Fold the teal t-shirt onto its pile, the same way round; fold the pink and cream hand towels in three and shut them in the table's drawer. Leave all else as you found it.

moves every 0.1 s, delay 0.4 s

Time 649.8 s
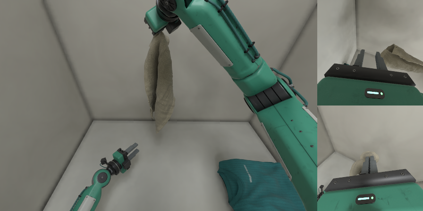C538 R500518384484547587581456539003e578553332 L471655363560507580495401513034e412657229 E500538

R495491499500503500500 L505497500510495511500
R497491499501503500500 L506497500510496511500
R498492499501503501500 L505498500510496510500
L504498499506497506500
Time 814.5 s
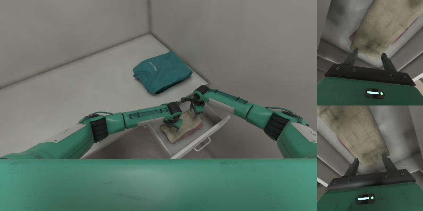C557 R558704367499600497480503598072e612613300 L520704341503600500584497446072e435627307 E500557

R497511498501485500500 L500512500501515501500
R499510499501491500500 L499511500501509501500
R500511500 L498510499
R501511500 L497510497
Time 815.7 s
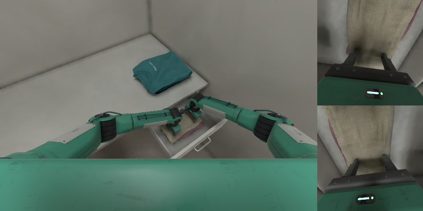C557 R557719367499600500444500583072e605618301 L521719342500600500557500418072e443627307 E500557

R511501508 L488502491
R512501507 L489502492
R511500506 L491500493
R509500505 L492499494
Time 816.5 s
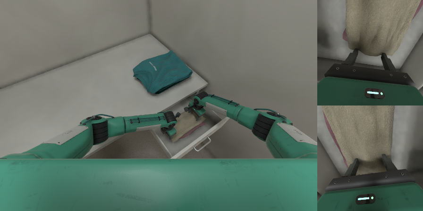C557 R564721372499600500444500583072e604618302 L513721337500600500557500418072e434629305 E500557

R501477500 L498477499e491492508
R500470500e514485503 L498470498e489489510
R500465500 L499466498
R500462500 L499463499
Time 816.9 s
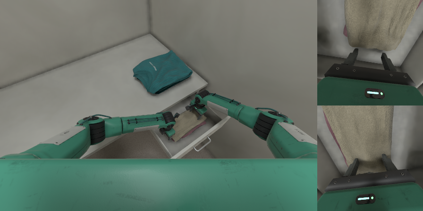C557 R566719373499600500444500583072e605617302 L512719336500600500557500418072e431629305 E500557

R499464499 L498465499
R499476499 L499477499
L499492499
hold
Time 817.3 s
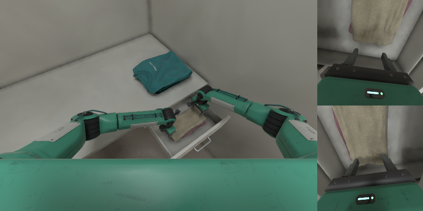C557 R567707374500600500444500583072e612611303 L511707335500600500557500418072e426625308 E500557

R499499500
hold
hold
R497487496501500500494 L498488498
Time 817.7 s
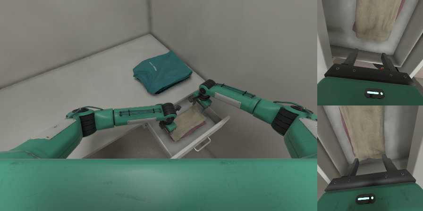C557 R567697373500600500444500583072e616607302 L511697335500600500557500418072e424622311 E500557

R495475494502500501489 L496476496
R495471492503500501500 L494470496
R495474490503500501495 L494472495
R495477489502500502500 L494474495e491490507
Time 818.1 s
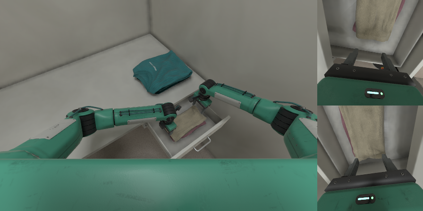C557 R566697373499600500444500583071e616607302 L511697335500600500557500418072e424622311 E500557

R495480488502500502494 L494475495
R496485487502500502500 L493479495
R497490485502500502493 L493481495
R497494482503500502500 L492483494500498500500
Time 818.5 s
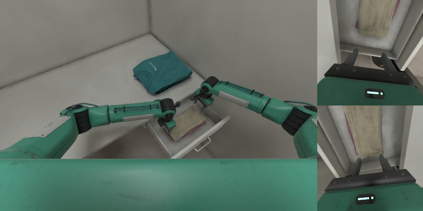C557 R565687371498600504444496583056e622603300 L509686334500600500557500418072e419620313 E500557

R498497479505500503492 L492485494500496500500
R499498474505500504500 L491486495500496500500
R501498469505500504493 L490486496500496500500
R502498466505500504500 L489487496500495500500
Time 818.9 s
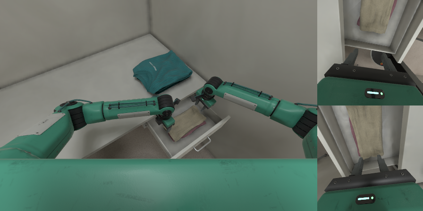C557 R563680364495600508444491582043e628601296 L506676332500600500557500418072e415616315 E500557

R503498464505500504493 L488488496500495500500
R504498462506500504500e521489473 L488487496500495500500
R505498462506500503492 L487487496499495500500
R506498463505500503500 L486488496499495500500
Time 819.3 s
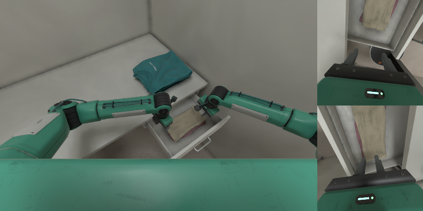C557 R563679353489598516445481581028e635600287 L502670330500600500562500422072e411615314 E500557

R506498466505500504495 L486489497500495500500
R506499469505500504500 L485490497500496500500
R505500473505500503500 L485490497500496500500
R505502477504499503500 L484490498500495500500
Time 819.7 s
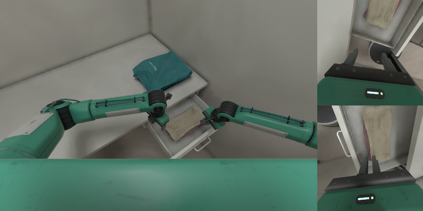C557 R565679337484596524446471579013e645596274 L497665329500600500568500427072e406614314 E500557

R506505478504499503500 L483490498500495500500e485493497
R506510480504500503500 L482492498500495500500e484493497
R505515482504500503494 L482492498500495500500
R504517486504500502500 L481493498500495500500
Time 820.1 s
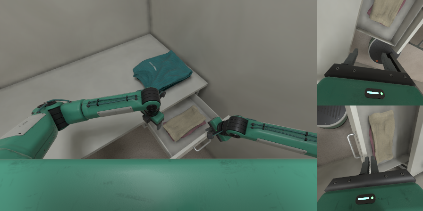C557 R568679324479593531448462576006e651591263 L491660328500600500573500432072e400612312 E500557

R502518490503500502500 L480493498500495500500
R500518495502500502500 L480494498500496500500
R500518499502500501500 L479495498500496500500
R499519501502500501500 L478496498500495500500
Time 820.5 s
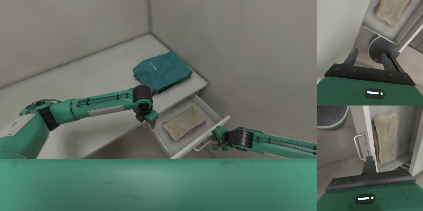C557 R570683317475590536449456574000e654588256 L485657328500600500578500437072e394610311 E500557

R498520501 L478496499500495500500
R497522502501500501500 L478497499500495500500
R497521503 L479498499500496500500
R497512502501500500500 L487499499
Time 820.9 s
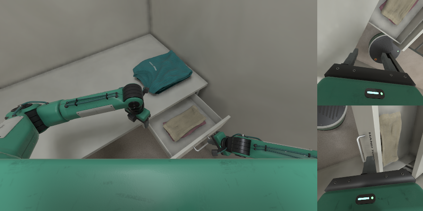C557 R571692315473588540450452572000e653592253 L475654327500600500582500443072e386608307 E500557

L495499499500499500500
R500500499
hold
R499499500
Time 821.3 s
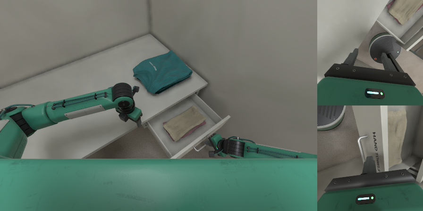C557 R570701316471587540451450572000e650598254 L467654327500600500586500448072e378605302 E500557

R498498502501500500500
R497499504
R496500504501500501500
R495500505502500501500
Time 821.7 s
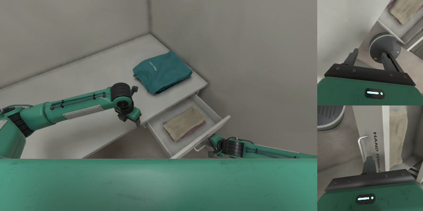C557 R570702316472587541451450571000e649599254 L466653327500600500586500449072e377605301 E500557

R495500506502500501500
R494499507
R493499508502500502500
R492499510503500502500
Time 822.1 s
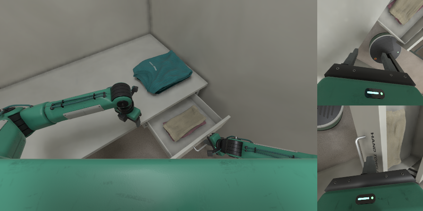C557 R569702318471586542451449571000e649600254 L466653327500600500586500449072e377605301 E500557

R489500514504500502500 L499500499
R487500517504500503500
R486500518504500503500
R485500519504500502500
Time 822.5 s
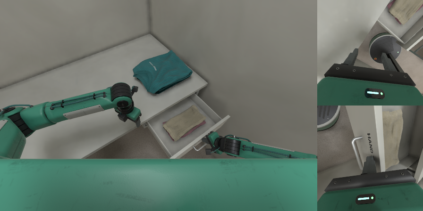C557 R567702321469584544452446569000e647602255 L466653328500600500586500449072e377605302 E500557

R484501521503500502500
R483501522503500503500
R482501522504499503500
R482502523504499502500
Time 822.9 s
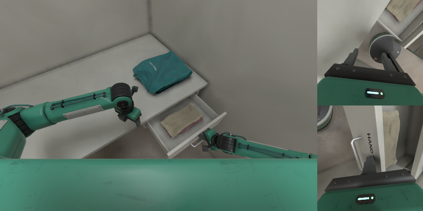C557 R563703328467581549454441567000e645606256 L466654328500600500586500449072e377605302 E500557

R481502524503500502500
R481502524503500502500
R481502524503499503500
R481502524503499503500
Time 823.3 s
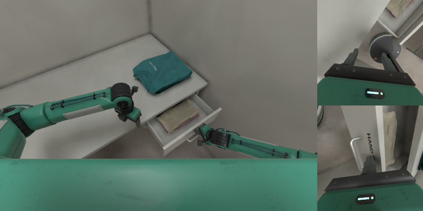C557 R558703336465578552456437564000e641611260 L466654328500600500586500449072e377605302 E500557

R480503524503500502500
R480503524503500502500
R481502524503500502500
R481502524503500502500
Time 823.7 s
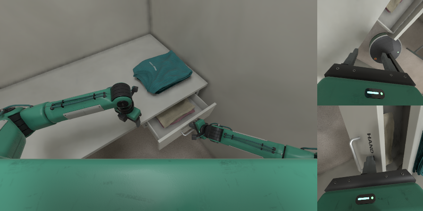C557 R550703347462573556459432560000e635616265 L466654328500600500586500449072e377605302 E500557

R482502523503499503500
R482503522503499503500
R483502521503500502500
R484502520503500502500
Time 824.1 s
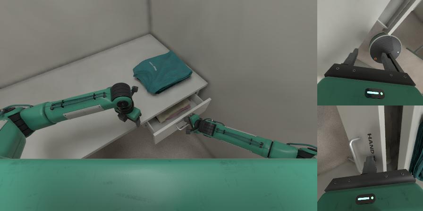C557 R543703357460569560461428557000e628621270 L466654328500600500586500449072e377605302 E500557

R485502518503500502500
R485502518503500502500
R486502516502500502500
R487502514502499502500
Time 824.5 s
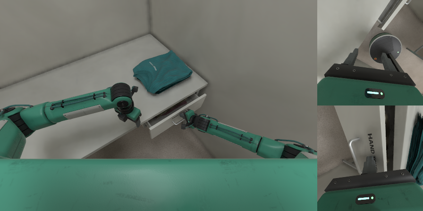C557 R537704366457565563463424553000e622625274 L466654328500600500586500449072e377605302 E500557

R489502513503499502500
R490501511503500502500
R491501509
R492501508
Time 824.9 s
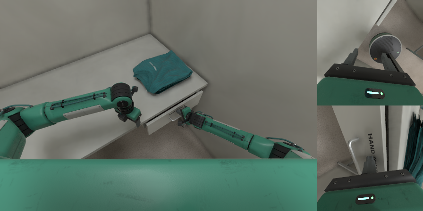C557 R532704373456561566466421550000e615629277 L466653328500600500586500449072e377605302 E500557

R492501508
R492501507
R493502506
R493502506
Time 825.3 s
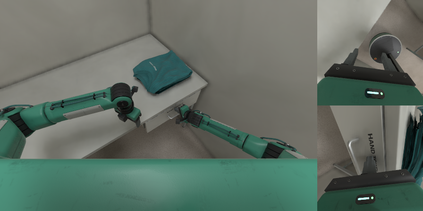C557 R529704377454557568467418547000e611631278 L466653328500600500586500449072e377605302 E500557

R494502504
R495501503
R496500503
R496500502
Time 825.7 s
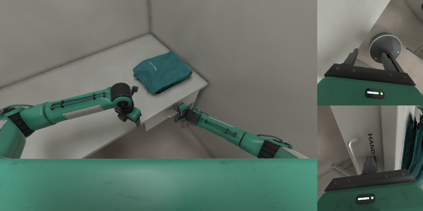C557 R527704380454557568468418547000e609631281 L466654327500600500586500449072e377605301 E500557

R497500502
hold
hold
R497500502
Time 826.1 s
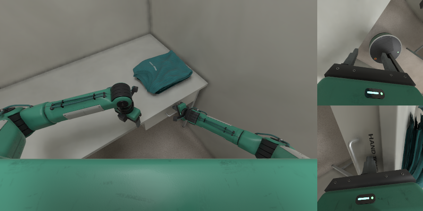C557 R526704381454558568467418548000e607631282 L466653327500600500586500449072e377605301 E500557

hold
R496500503
hold
R495500504
R495500505
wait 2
R501499497
R506497488
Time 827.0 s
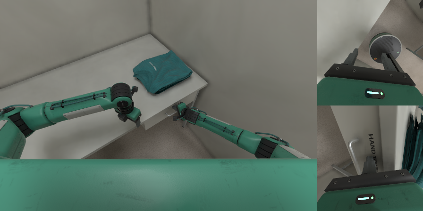C557 R526704382454558568467418548000e607631283 L466653328500600500586500449072e377605302 E500557

R512496481
R513493479
R513493479
R512493481
